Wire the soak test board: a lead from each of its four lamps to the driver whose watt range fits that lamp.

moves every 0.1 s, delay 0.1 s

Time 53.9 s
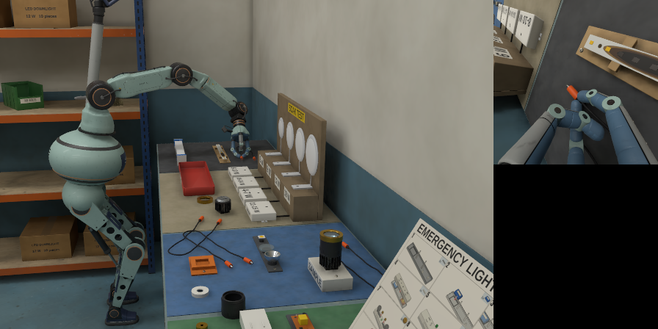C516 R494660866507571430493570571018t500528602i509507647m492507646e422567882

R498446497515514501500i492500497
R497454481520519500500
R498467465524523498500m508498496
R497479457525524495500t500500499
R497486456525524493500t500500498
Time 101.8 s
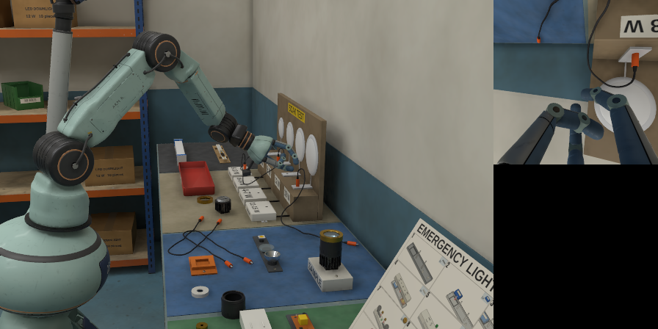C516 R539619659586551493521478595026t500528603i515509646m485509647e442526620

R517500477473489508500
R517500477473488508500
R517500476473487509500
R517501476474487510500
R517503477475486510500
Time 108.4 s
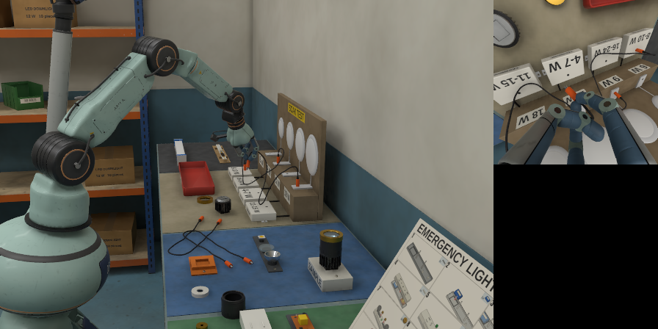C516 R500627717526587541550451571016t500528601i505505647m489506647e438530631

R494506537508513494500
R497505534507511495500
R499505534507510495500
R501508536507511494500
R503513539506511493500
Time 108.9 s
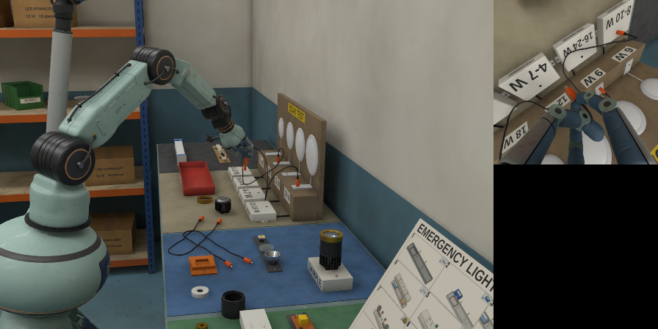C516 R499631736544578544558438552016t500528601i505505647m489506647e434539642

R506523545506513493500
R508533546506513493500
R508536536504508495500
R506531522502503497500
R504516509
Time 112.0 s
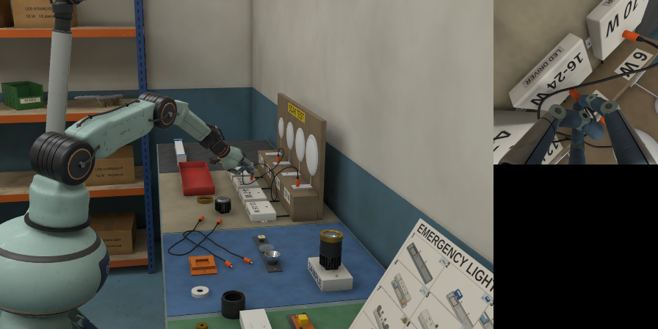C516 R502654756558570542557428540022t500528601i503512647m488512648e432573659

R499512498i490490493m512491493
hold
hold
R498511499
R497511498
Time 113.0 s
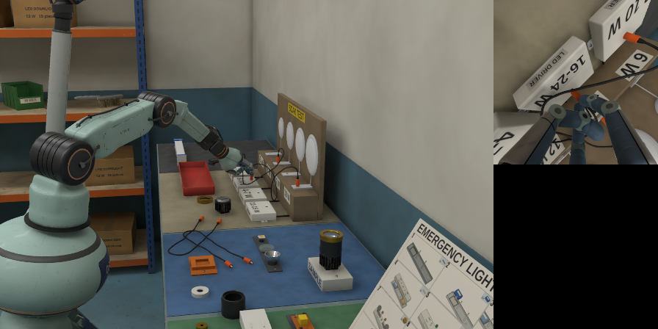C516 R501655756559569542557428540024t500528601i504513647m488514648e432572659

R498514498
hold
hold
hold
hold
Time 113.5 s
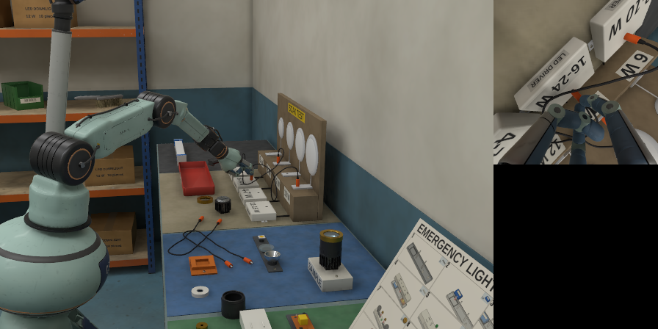C516 R501655756559569542556428540025t500528601i504514647m488515648e432572659

R499514498
R499515498
R499515498
hold
hold
R502504500
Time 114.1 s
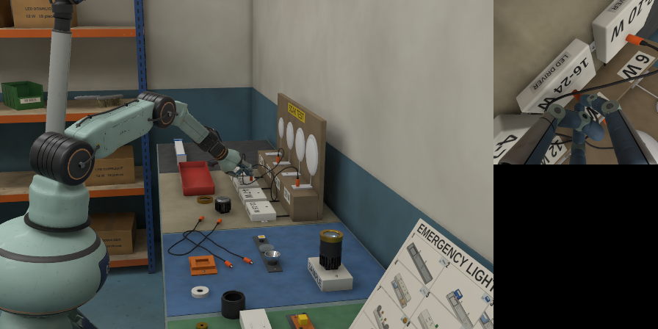C516 R500656756559569542556428540024t500528601i504513647m488514647e431573659

R505498501
R505496501
R503496500t500500501i489495493m511495494
R502498500i489498495m510499496
R501499500i489500495m508501497
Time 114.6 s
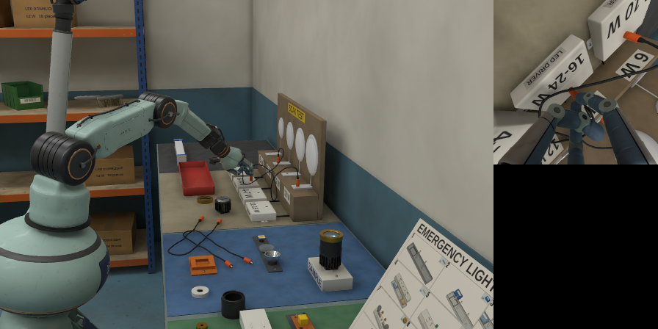C516 R502654756558571541558429541014t500528602i505504646m490505646e432573659

Rt500500499
Ri490501495
Ri506504500m494503500
Ri509505500m490506499
Rt500500501i509505500m491505499
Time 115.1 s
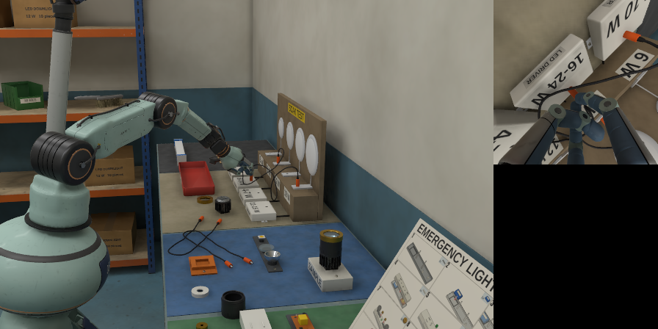C516 R502654756557571541558429541019t500528601i507507645m487508645e432573659

Ri510504500m495502500
Ri505501501m501499502
Rt500500501i502500501
Rm503499501
Ri499499500
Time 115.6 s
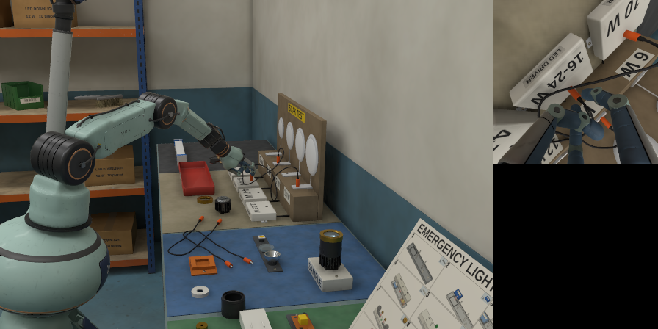C516 R502654756557571541558429541026t500528602i515509646m485509646e432573659

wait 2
R494487496
R488473491
R481458486498498502500
R477452481496495505500
R479455469494491507500
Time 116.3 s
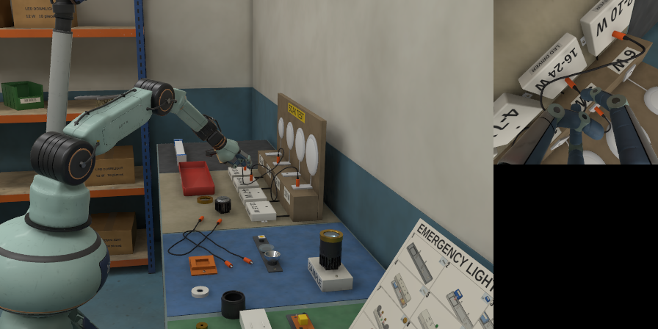C516 R496641752555572541558431543026t500528603i515509646m485509646e430552653

R484466458492488509500
R491479455492488509500
R497490456492489509500
R499495456491489509500
R500497456490488508500
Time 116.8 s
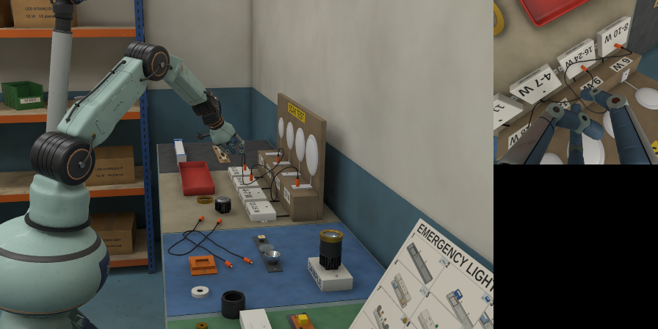C516 R490627729535585540556447563026t500528603i515509646m485509646e431530636

R501499451488485508500
R502500445486483510500
R502500441483481510500
R502500438481479509500
R502501435479477508500
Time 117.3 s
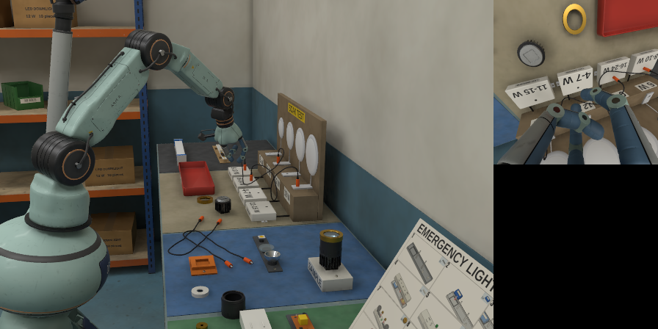C516 R490627700512596524539473588026t500528603i515509646m485509646e436524624

R501501436478477507500
R501500435476477505500
R501501436476478503500
R501501436477478501500
R500501436477478499500
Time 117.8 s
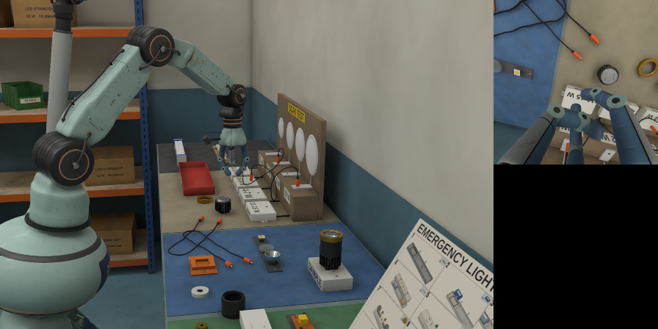C516 R491627664501599486499514599026t500528603i515509646m485509646e437521618

R500501435478479497500
R500501434479479496500
R500503435480481495500
R500507435481482493500
R501515436483483493500
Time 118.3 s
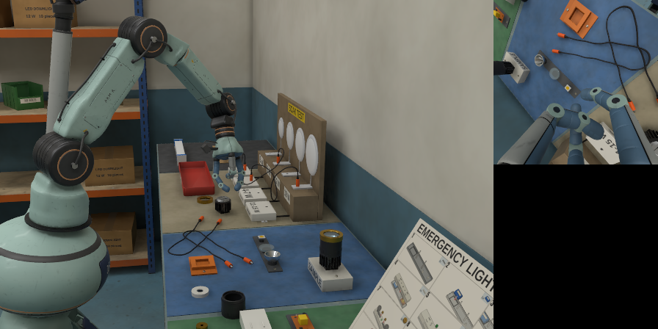C516 R491628627520586454467550580026t500528603i515509646m485509646e432514610

R502524442486485493500
R504539455488486494500
R505550469491489495500
R505546483495494496500
R504537491497497498500
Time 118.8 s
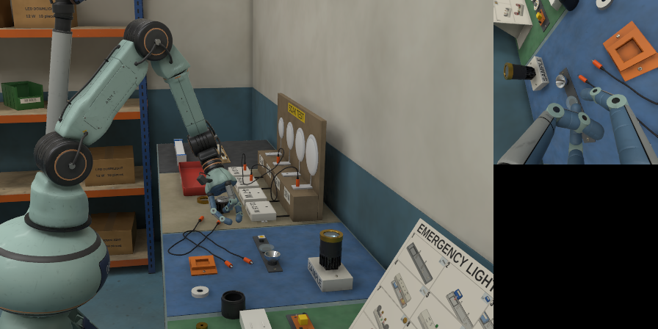C516 R494646602542572445457569558026t500528603i515509646m485509646e442523613

R502520496
R500508499
hold
hold
R504505496
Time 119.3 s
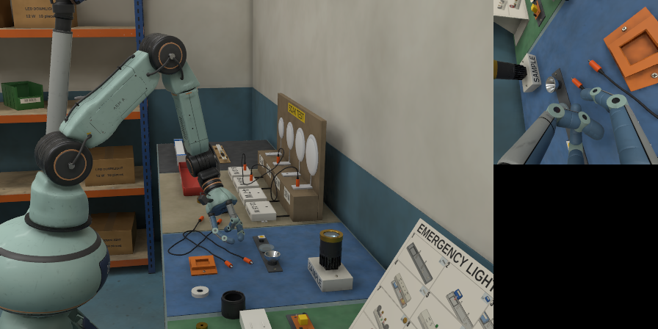C516 R495653601543571444456571556026t500528603i515509646m485509646e446527615

R508510491500501500500
R511515488
R510518487500501500500
R507517490
R505516494
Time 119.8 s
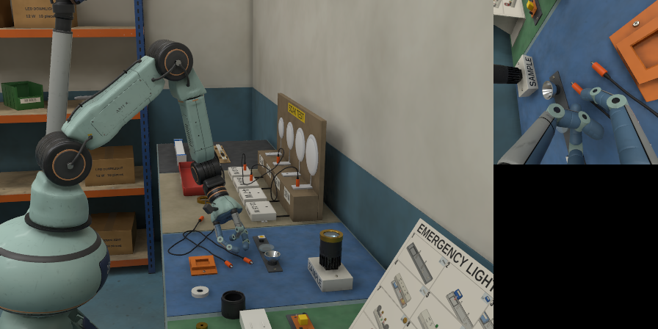C516 R499660596542571443457571556026t500528603i515509646m485509646e452533614

R502513498
R500508499
hold
R500502500i501502501m500502501
Ri501504502m500503502
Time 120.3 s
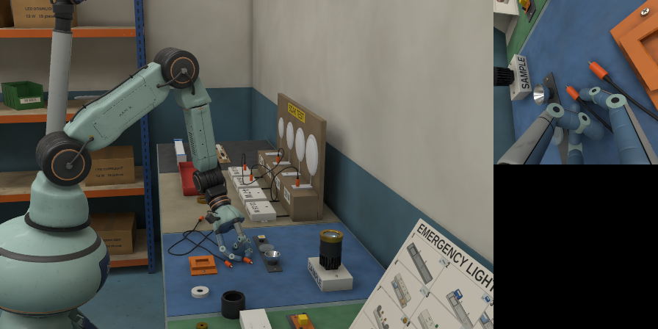C516 R500664595543571443457571556025t500528603i514507646m485507646e454536615

Ri502506503m500505503
Ri490498500m509499501
Ri483495494m517495494
hold
Ri490498496m510499496
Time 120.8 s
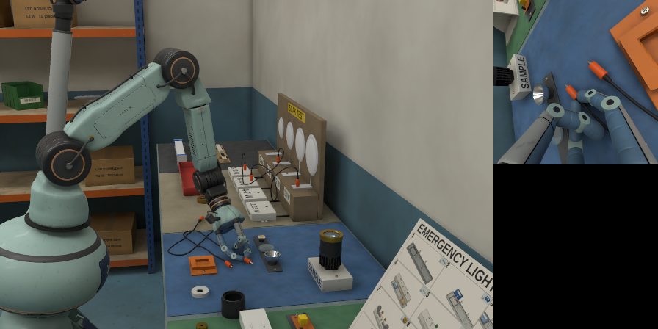C516 R500665595542571443457571556015t500528603i509504646m491504646e455536615

Ri491500496m509501496
Rm509501497
hold
hold
Rm508501497
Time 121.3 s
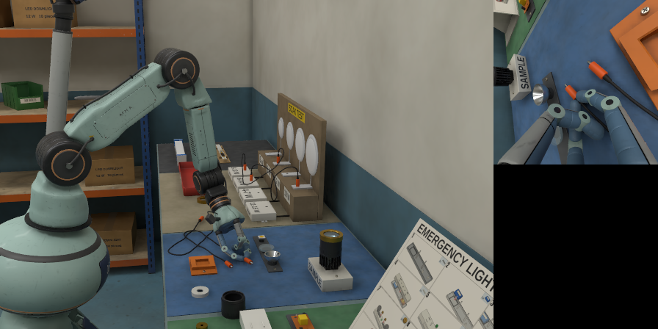C516 R500665595543571443457571556016t500528603i508504646m491504647e455536615

Rt500500499
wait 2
R499487503
R497472509501501500500
R493459521503505502500
R491452532506510504500
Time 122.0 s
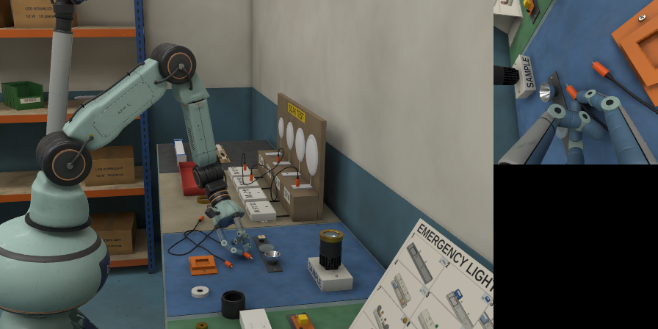C516 R499657598541572444458570558016t500528602i508505646m491505647e448528613

R490451538509515505500
R488451542512519506500
R486454546515522507500
R485459550517523507500
R484465554519525505500
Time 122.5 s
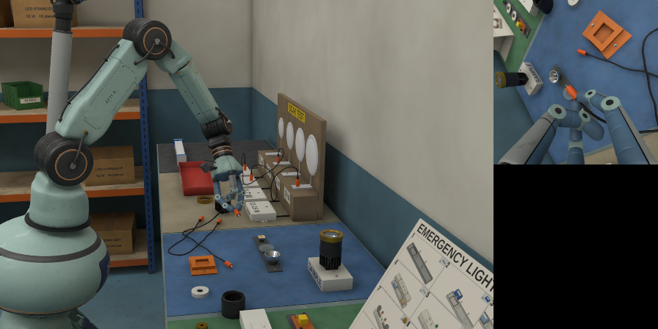C516 R491631620517586451475552582016t500528602i508505646m491505647e434515610

R482471557520527503500
R481477558521529501500
R481483558522529499500
R480487558522529497500
R480490557521529495500
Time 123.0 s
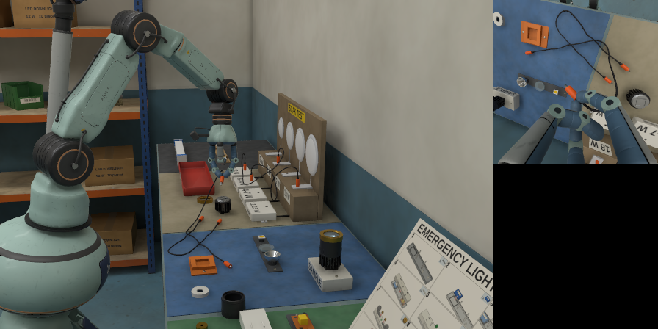C516 R481618652498599484521516596016t500528602i508505646m491505647e428511609

R479491557520529492500
R480492555519528491500
R483494550516525490500
R487496545513522490500
R493499542511520490500
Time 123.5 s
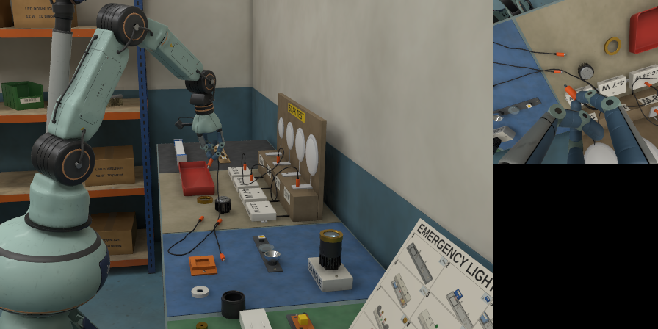C516 R471614681515598514565480574016t500528602i508505646m491505647e420508611

R501503537510518491500
R515509525509517490500
R527514512508517489500
R533516499507517489500
R534517489506517489500
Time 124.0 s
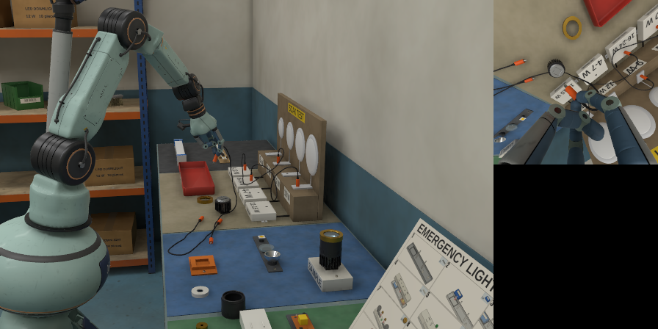C516 R478618695539590520579456544016t500528602i508505646m491505647e422512619

R534517483505516489500
R535518481504515489500
R539523479503516488500
R544527479502518487500
R547535483501517488500
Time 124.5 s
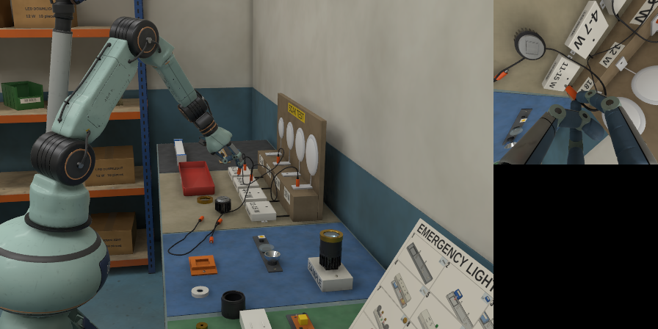C516 R498629686561578512577438516016t500528602i508505646m491505647e430521626

R544541490500515489500
R533538498500509492500
R520530505500503496500
R510518503
hold
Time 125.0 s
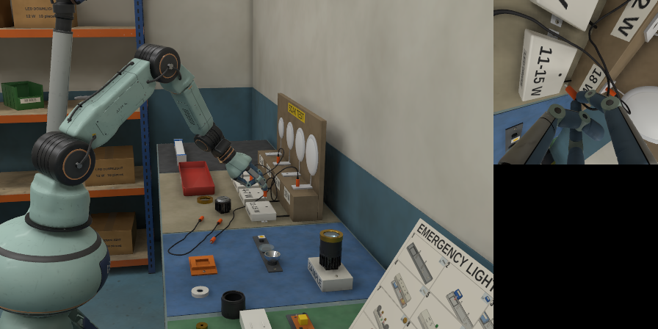C516 R516647684572570501570428502016t500528602i508505646m491505647e440538636

hold
hold
hold
R501506500
R501510501
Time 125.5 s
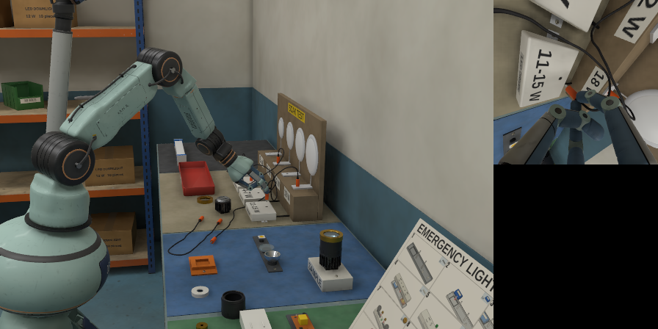C516 R516647684572569501569428502016t500528602i508505646m491505647e440538636

R501509501
R500506500
R500505500
R500505500
R499505500501501501500
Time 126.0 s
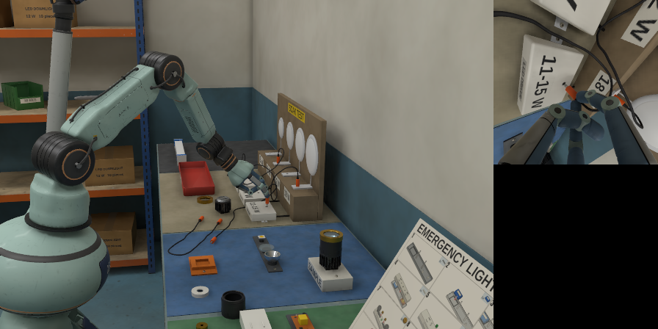C516 R517652684572569501569428502016t500528602i508505646m491505647e441541637

R498504499501501502500
hold
R500503499
hold
hold
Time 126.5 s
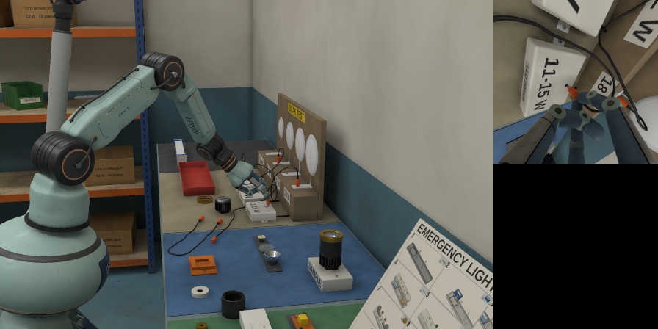C516 R516652684571570501570429501017t500528602i507507646m491508647e441541637

R500499500
R500496499500501501500
R500494500
R500493500m508498497
R500495500t500500501m508499497
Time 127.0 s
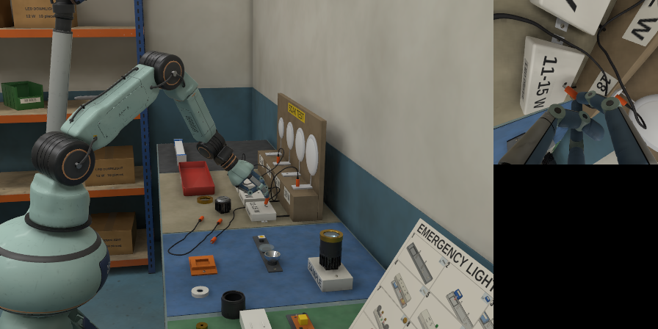C516 R516651684571571500571429500015t500528602i507506646m493506646e441539637

Rm507500497
Ri492498496
hold
R500500500500500499500t500500499m506500498
R499501500500500494500
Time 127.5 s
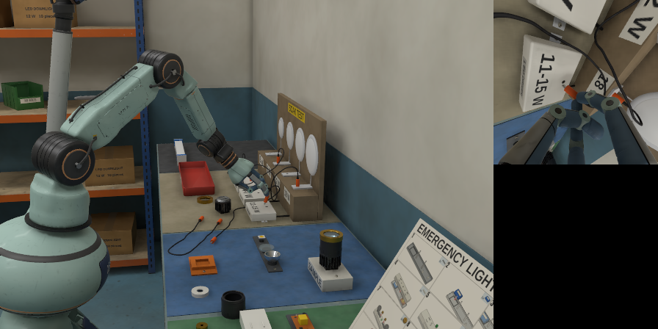C516 R516650684571571500571429500015t500528603i507506646m493506646e440539637

R498502499500500489500
R498502500500500486500
R498502500500500485500
R497502501500500485500
R496501500500500487500
